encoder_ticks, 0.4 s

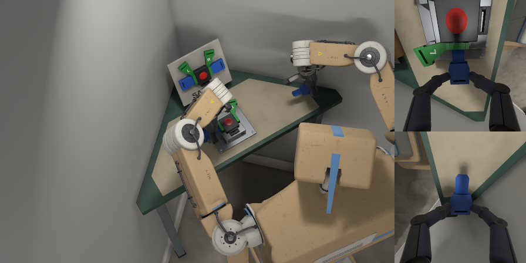R joints 114 8 -123 77 -76 24 155, 461 -217 82, 1 -17 -99, 100 -2 1, 34, tips 0 -24 145, 0 26 146. L joints 111 6 -120 76 -73 23 164, 454 177 64, 0 11 -99, -99 -12 -1, 32, tips 0 23 145, 0 -26 146. Torso joints 483. Base. Camera -360 408 1877, 42 -10 -90, -39 -92 -8
3345,2143,653,2920,1183,2316,3808,34,0,-24,145,0,26,146,3312,2114,677,2910,1215,2314,3917,32,0,23,145,0,-26,146,483,0,0,2048

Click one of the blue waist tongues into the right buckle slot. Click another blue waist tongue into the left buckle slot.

3344,2143,653,2919,1184,2316,3807,18,0,-5,138,0,-5,134,3307,2090,678,2883,1213,2322,3916,18,0,-15,123,0,30,107,483,0,0,2048
